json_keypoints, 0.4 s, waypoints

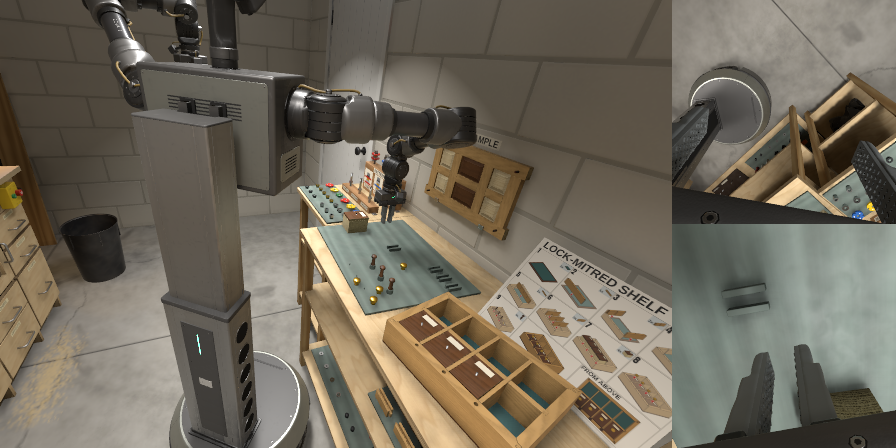R 415 -420 992, 0 -1 -100, -62 78 0, 17. L 423 402 1372, 0 0 -100, 94 -33 0, 110. Base. Camera -673 -497 1519, 86 22 -47, 29 -95 8
{"right": {"points": [414.9, -418.8, 1111.7, 426.5, -434.2, 991.8, 403.2, -404.9, 991.6]}, "left": {"points": [423.5, 402.2, 1491.9, 484.5, 380.7, 1371.7, 361.8, 423.8, 1372.1]}, "base": [0.0, 0.0, 0.000]}

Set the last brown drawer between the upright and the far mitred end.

{"right": {"points": [505.8, -293.5, 1103.0, 516.2, -308.9, 982.9, 494.4, -278.5, 983.0]}, "left": {"points": [423.4, 402.4, 1491.8, 484.3, 380.8, 1371.6, 361.7, 423.9, 1372.0]}, "base": [0.1, 0.0, 0.000]}
